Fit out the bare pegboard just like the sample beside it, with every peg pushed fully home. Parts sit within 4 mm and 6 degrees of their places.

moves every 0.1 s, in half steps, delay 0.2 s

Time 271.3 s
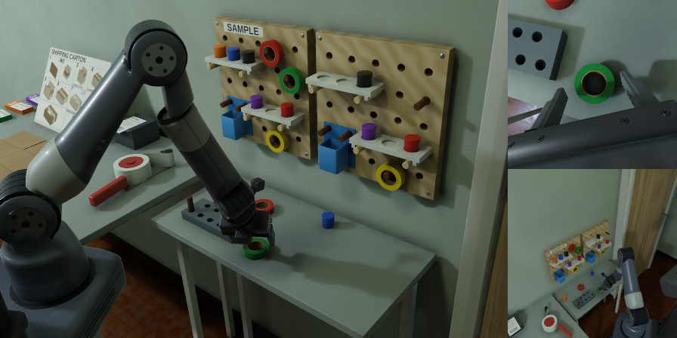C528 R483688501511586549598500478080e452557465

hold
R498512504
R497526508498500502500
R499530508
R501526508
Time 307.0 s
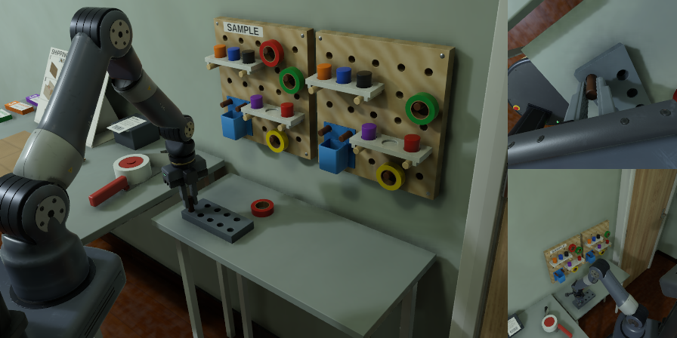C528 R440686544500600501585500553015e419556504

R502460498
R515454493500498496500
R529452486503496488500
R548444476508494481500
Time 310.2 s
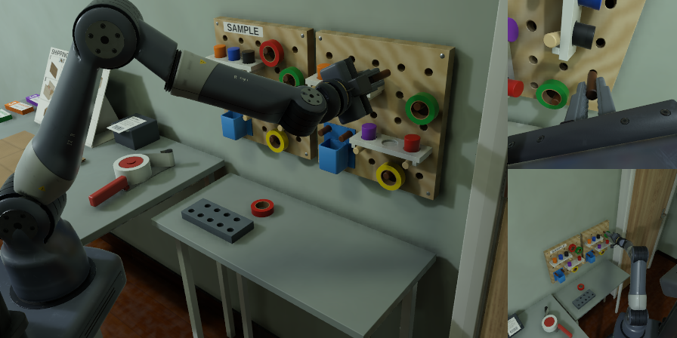C528 R555587496570503572466413536015e439543449

hold
hold
hold
hold
hold
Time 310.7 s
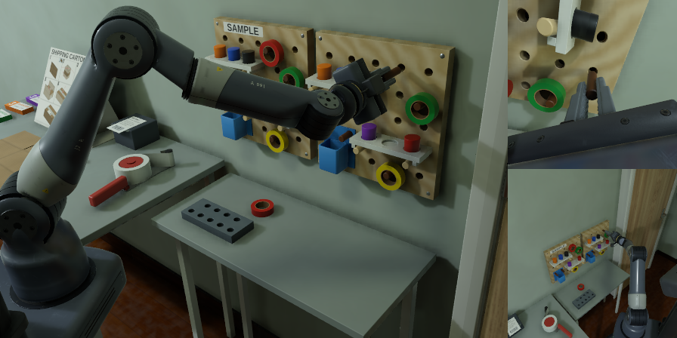C528 R559587497568500573463414534015e445548449

R498498502
R496496502
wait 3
R507502509
R517502517502498502500
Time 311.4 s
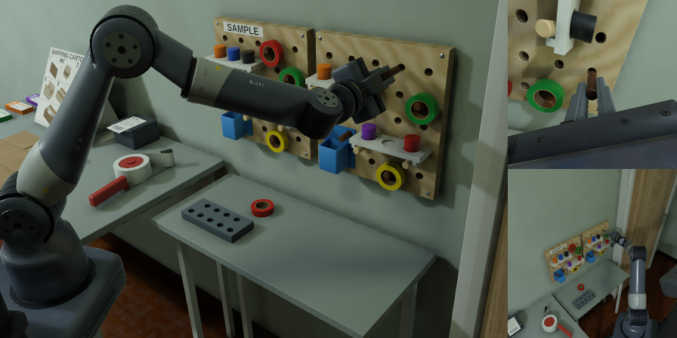C528 R559586497568500573463414534015e445547449

R518500522
R516498519
R516498519
R516500521
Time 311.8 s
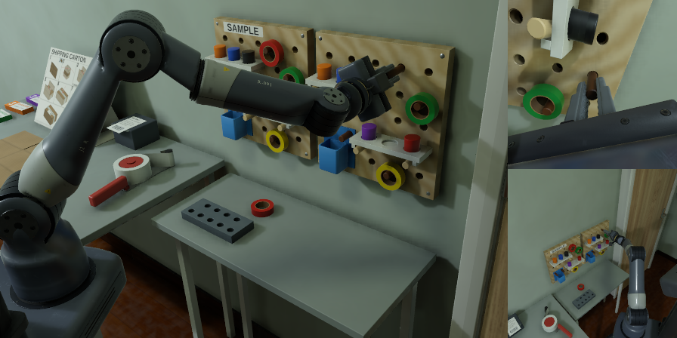C528 R562587501567500574464413533015e447550450

R518500522
R518500522
R511500515
hold
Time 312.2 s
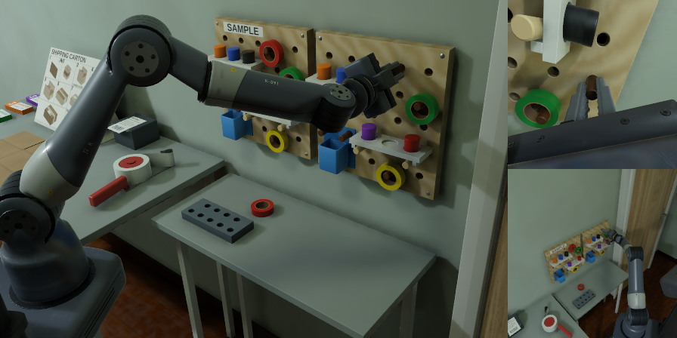C528 R566587504567500574463413533015e450552452

hold
R503500508
R502498504500500500511
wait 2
R496498500
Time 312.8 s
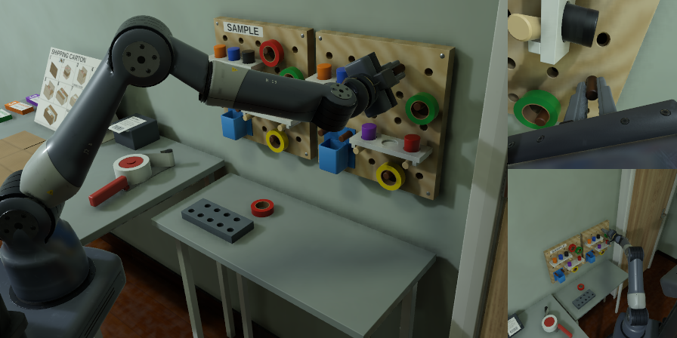C528 R566587505567500574464413533021e450553452

R494498496
R483498483
R468498471
R458502468498502500500
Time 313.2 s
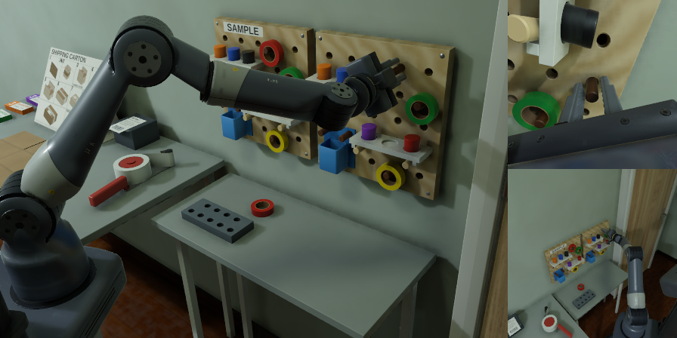C528 R566587505567500574464413533026e450553452

R450512472494502502500
R437528481486504505500
R422546492479506506500
R419560507475506508500
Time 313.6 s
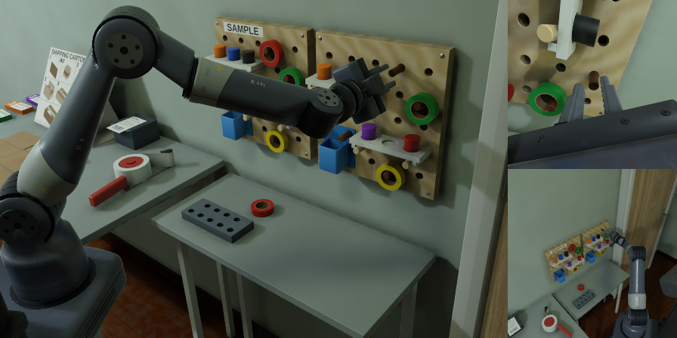C528 R558588498568502573464414535026e444547449

R422574522473508510500
R433582537473506512500
R442584545475504512540
R450588550475504512540
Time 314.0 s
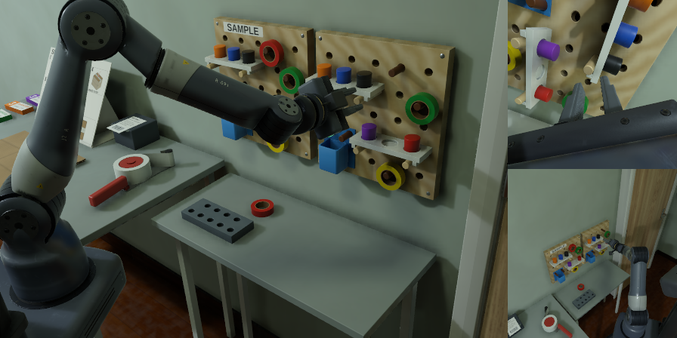C528 R541601499571519568471420552026e433539451

R453588554475506512540
R453590554473504514540
R449590554471502516534
R452586550470502518500
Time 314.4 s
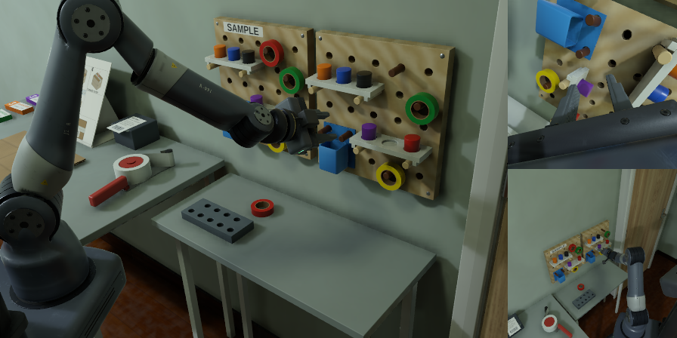C528 R531618508571535561479428566041e431539458

R452586550470500520500
R452584548470498520500
R454578546470498520500
R452578546468500519500
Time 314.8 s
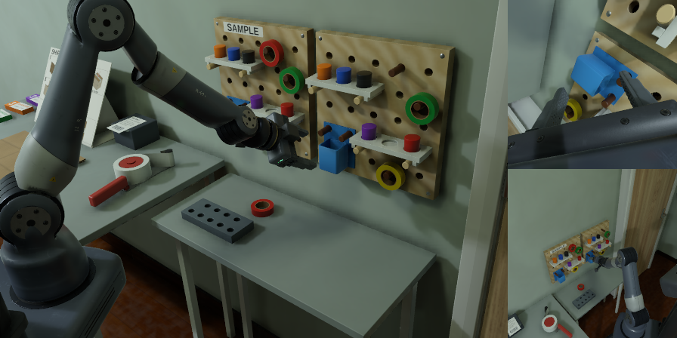C528 R520638519567556549488442581077e432542468

R450580546468500521500
R446584548468498521500
R444586546470498522500
R444584544472498522500
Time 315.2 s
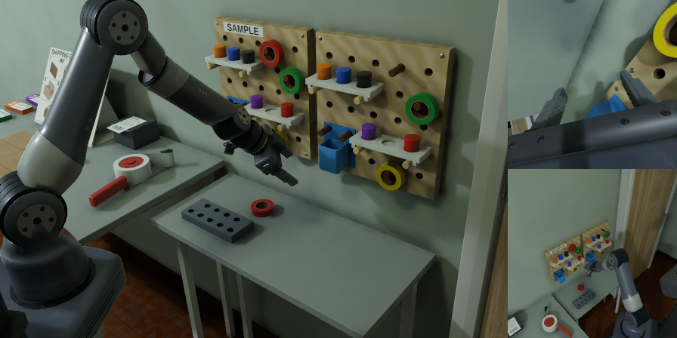C528 R508658531555577532496465593080e433548480

R446580544472496524500
R450574542474496524500
R455566536478496524500
R466550527484496521500
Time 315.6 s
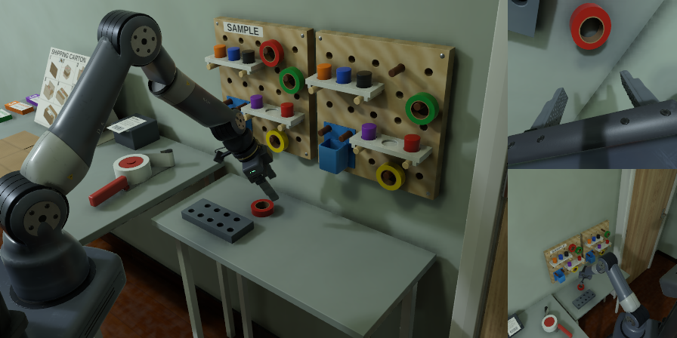C528 R497676540540591513498486599080e435558494

R476532518491498513500
R487514507496498506500
R496502500498500502500
hold
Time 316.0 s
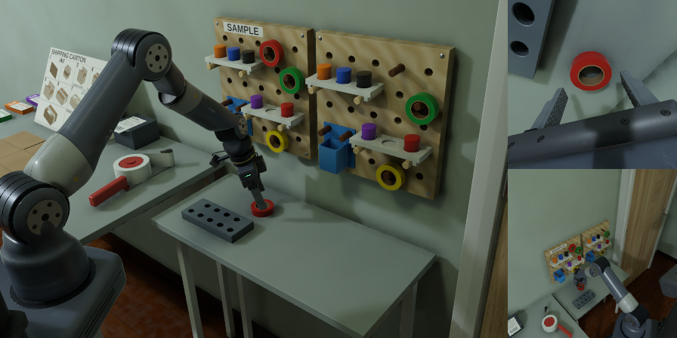C528 R489688547526596502496499600080e437569503

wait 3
R500498498
R502498496
hold
hold
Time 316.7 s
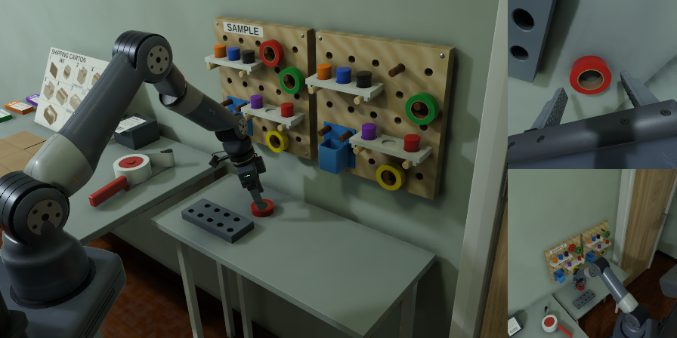C528 R488688547525597501496500600080e437569504

hold
R500512498
R500528496
R502532496502500498500
R502528498
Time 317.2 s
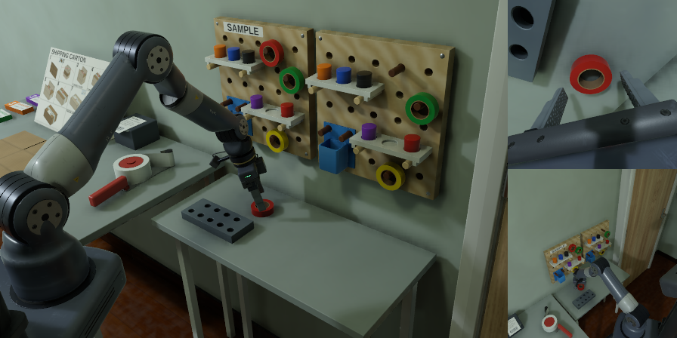C528 R489689547526597501496500600080e437570504

R502516498
hold
hold
hold
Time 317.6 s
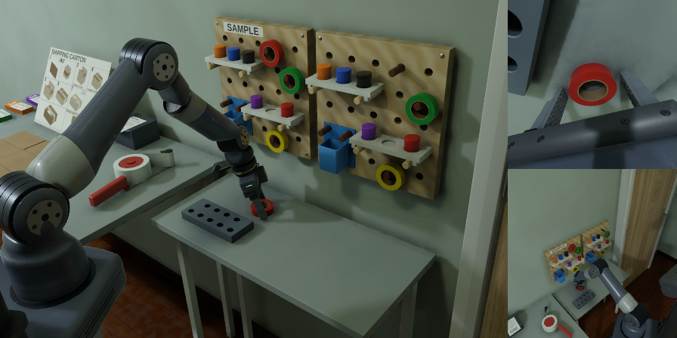C528 R489695547526596501496500600080e439574505

R498498498500500500460
R498498498500500500460
R500498500500500500460
R500498500500500500460
R498498498500500500490
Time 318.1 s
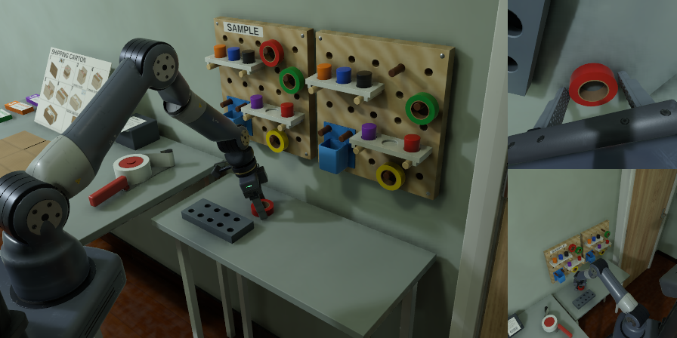C528 R489695547526596501496500600069e439574505

R498498498500500500490
R502490498502500500490
R504472496502500498500
R511454487506502495500
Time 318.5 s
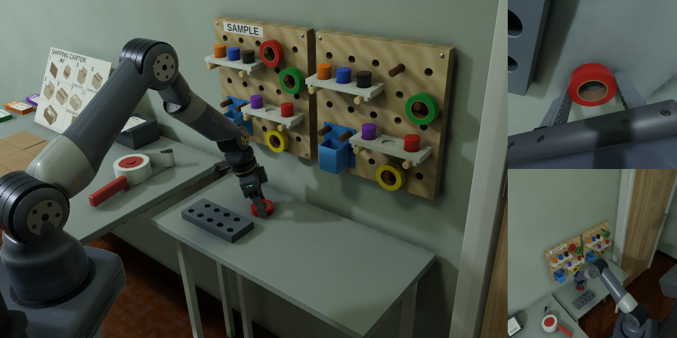C528 R489695547526597501496500600062e439574505

R522442478515506489500
R533430467521510484500
R539420459526512480500
R544416455528512480500
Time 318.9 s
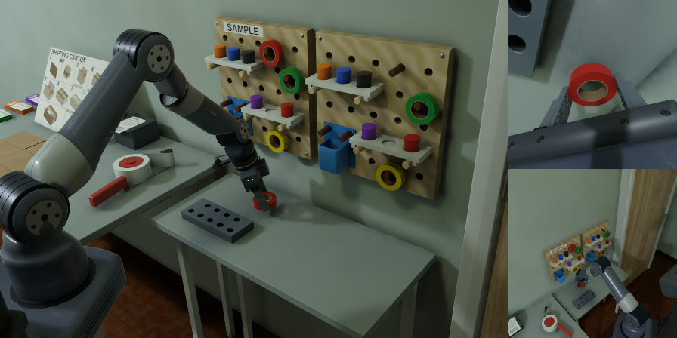C528 R492687544530595507498494600062e438567500

R544416453528510480500
R546414452528510480500
R544414451528510480500
R544416453530510482500
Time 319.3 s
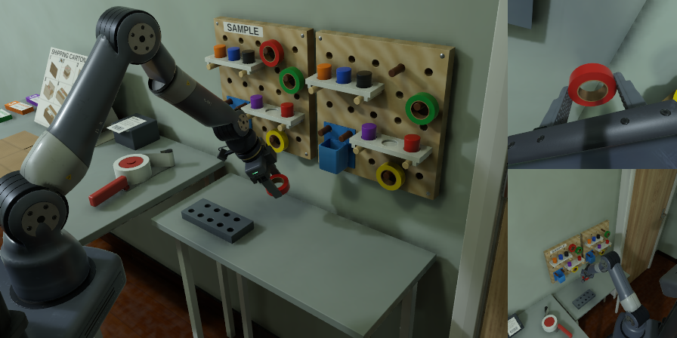C528 R502669535545586522504473596062e435553487

R542416453530510482500
R542416453530510480500
R542416453530510480500
R542418451530510480500
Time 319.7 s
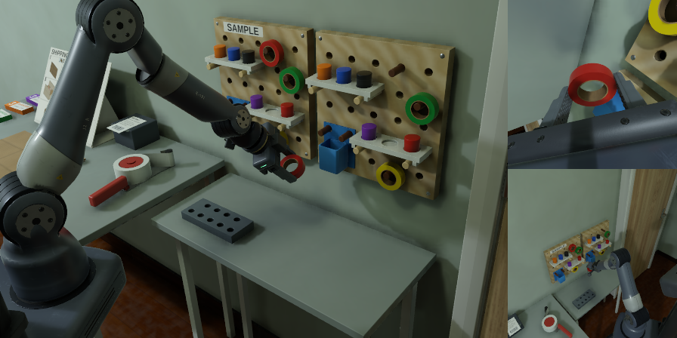C528 R510653526557575535506454589062e432544474

R540416449530510480500
R540416449530508480500
R542414449530508480500
R544414449530508482500
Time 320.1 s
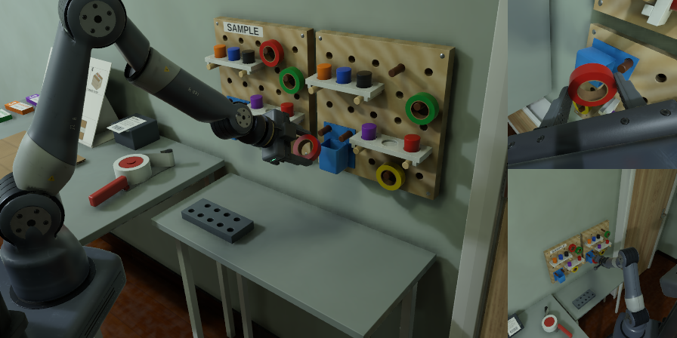C528 R520633515571554546504432573062e428539464

R546412450530508482500
R548412450532506483500
R552412452532504483500
R558416459529504484500
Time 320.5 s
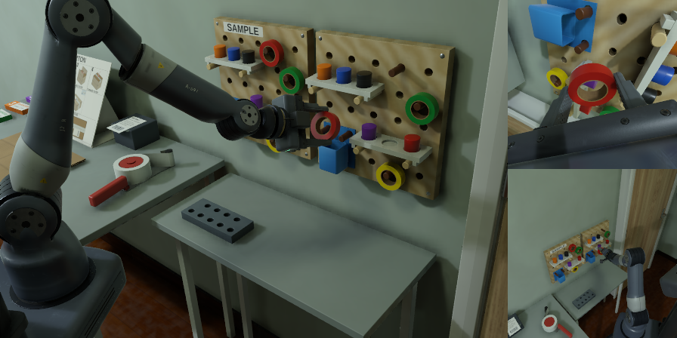C528 R529617505579535551499419558062e426536457

R563418465529504484500
R568428476529502484500
R573444492527500486500
R566464505523500488500
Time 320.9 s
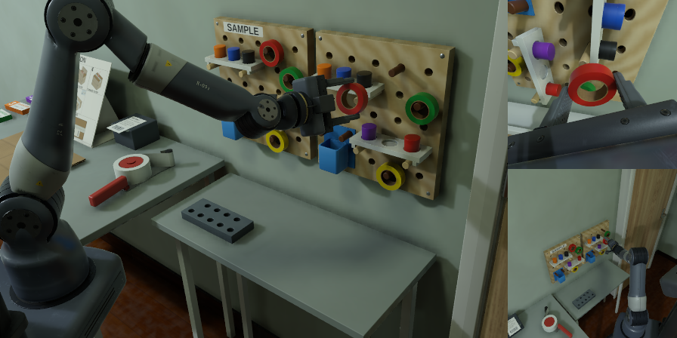C528 R543595495584510554489407535062e429537452

R545486514515502493500
R527496512508502497500
R509498507504500498500
hold
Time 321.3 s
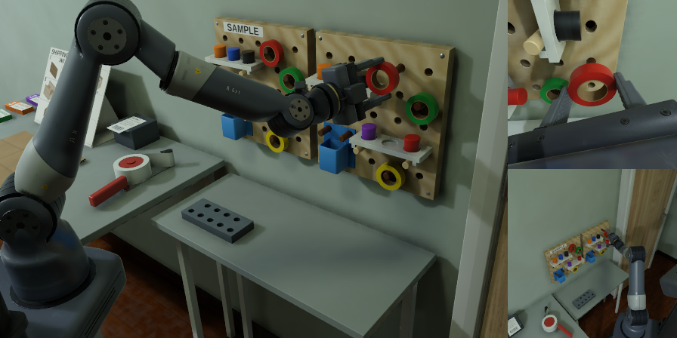C528 R557587495584495554481404519062e439544453

hold
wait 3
R496500502
hold
hold
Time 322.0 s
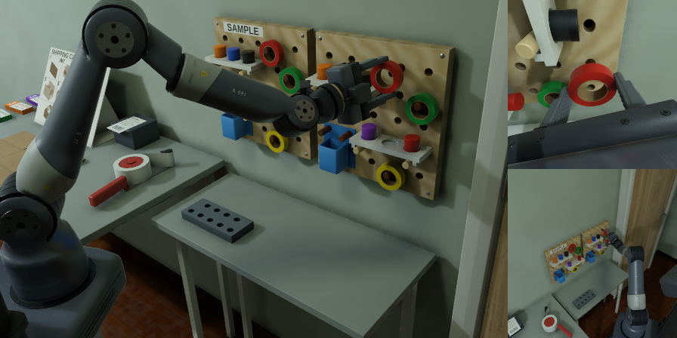C528 R559587496584493554481403517062e441545453

hold
R507498509
R518500520502500500500
R524502526
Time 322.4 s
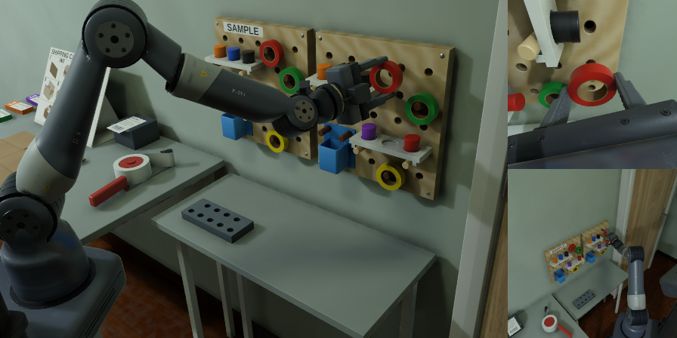C528 R559587496584493554481403517062e440545454

R524502526
R520506524
R513512517
R505508508
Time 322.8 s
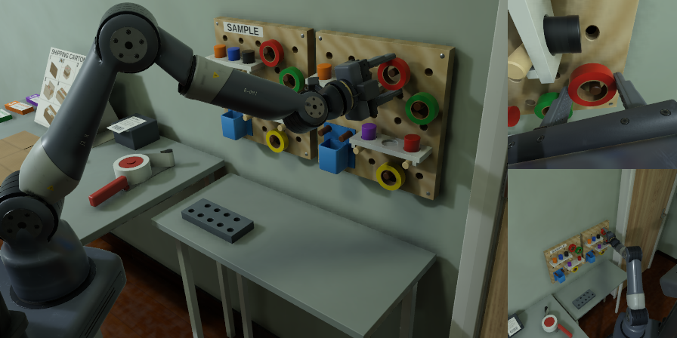C528 R564588502584493554481403517062e444548456

hold
hold
hold
R498498500500500500510
hold
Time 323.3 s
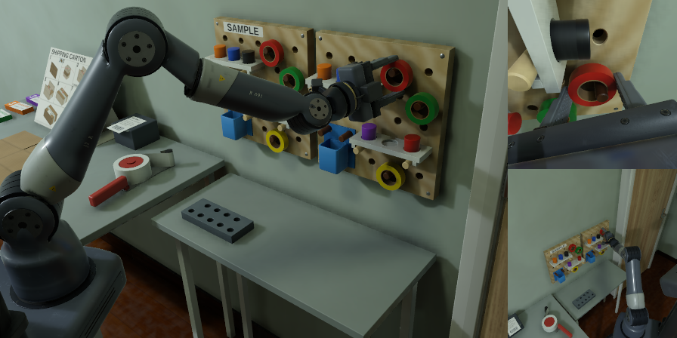C528 R566590504584493554481403517062e446550457

hold
hold
R491498493
R478498480
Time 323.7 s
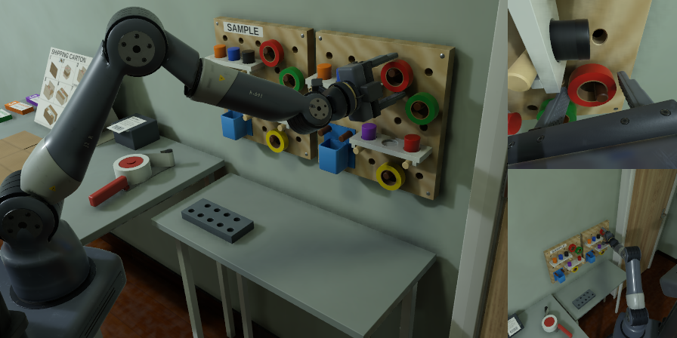C528 R566589504584493554481403517072e446550457

R463496461
R448496444
R439492437500500500538
R437488435
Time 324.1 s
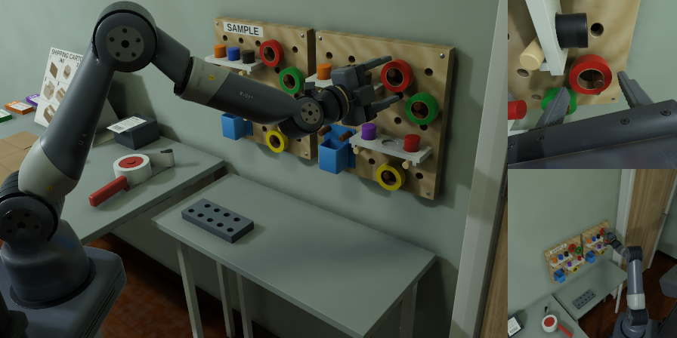C528 R560589498584493554481403517072e443547455

R446488445
R459490459
R476494476
hold
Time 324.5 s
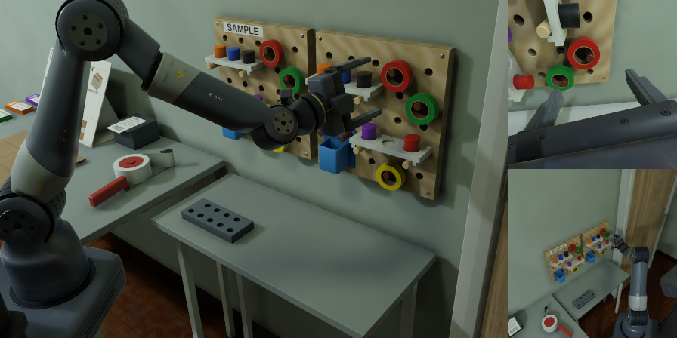C528 R548587485584493554481403517098e434540449

R498500500
hold
hold
hold
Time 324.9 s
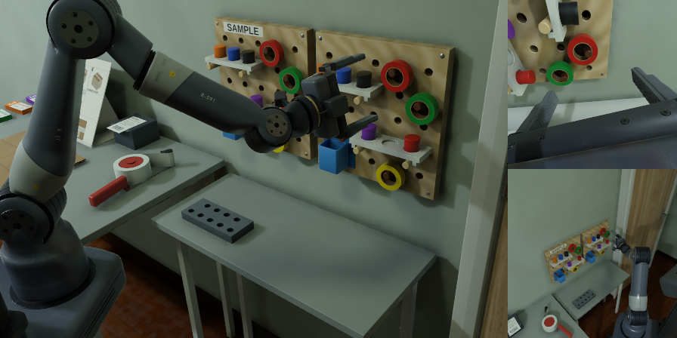C528 R546587482584493554481403517110e431538447

hold
hold
hold
hold
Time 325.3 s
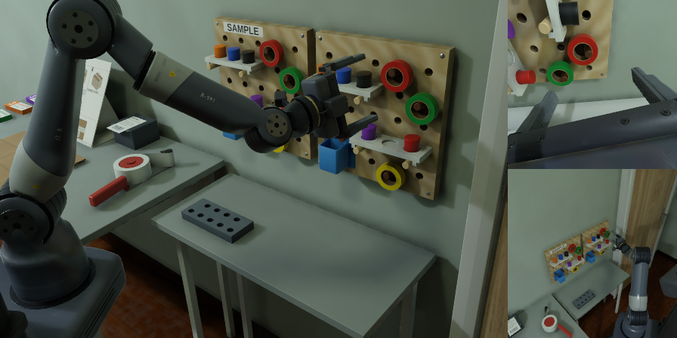C528 R546587483584493554481403517110e432538447

hold
hold
hold
hold
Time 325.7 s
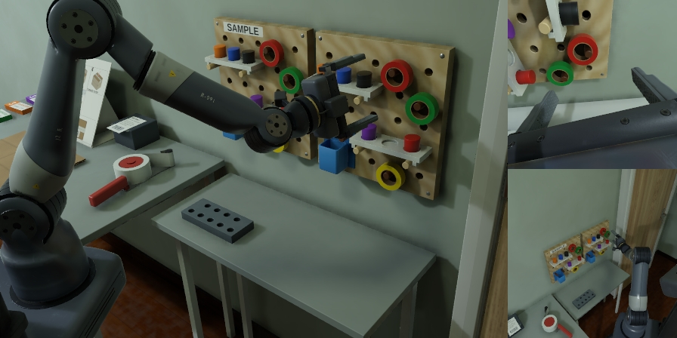C528 R546587483584493554481403517110e432538447

done
